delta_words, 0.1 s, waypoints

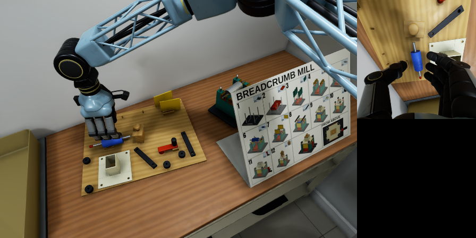R -286 543 471, 0 100 3, 4 3 -100, 47, tips 0 -36 176, 30 33 178, 0 34 178, -30 33 178. Base. Camera 653, -6 74 67, 100 8 0

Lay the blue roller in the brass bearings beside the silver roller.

R left 15 down 14 near 7 tipaway 1 ccw 10 open 1t500499500i500500500m500500500r500500500 B500500500
